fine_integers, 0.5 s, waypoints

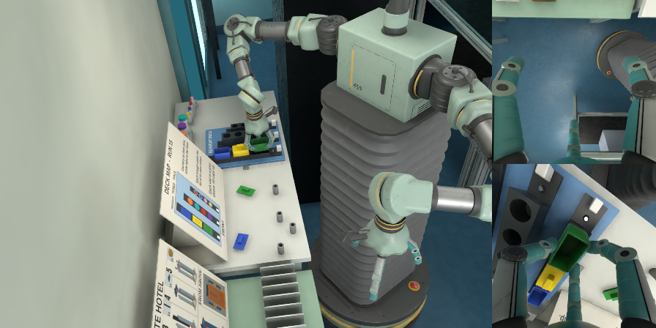R 282 -348 71, -10 -7 -99, 49 87 -11, 40, tips 0 -33 147, 22 14 145, -21 13 145. L 456 382 270, 0 0 -100, 0 -100 0, 142, tips 0 82 147, 71 -41 147, -71 -41 147. Base. Camera 962 723 1136, -36 -64 -67, -81 57 -11
28234,-34777,7139,-7777,-29610,1403,4015,0,-3334,14654,2179,1389,14531,-2134,1311,14479,45560,38214,26977,31409,2,-32,14210,0,8201,14657,7111,-4104,14652,-7108,-4105,14653,0,0,0

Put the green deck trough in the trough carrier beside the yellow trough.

28945,-34578,6251,-7818,-29780,1111,2489,0,-2031,14248,2184,493,14389,-2303,549,14376,45543,38190,26990,31407,0,-34,14210,0,8202,14656,7111,-4104,14652,-7110,-4106,14652,-5,25,5
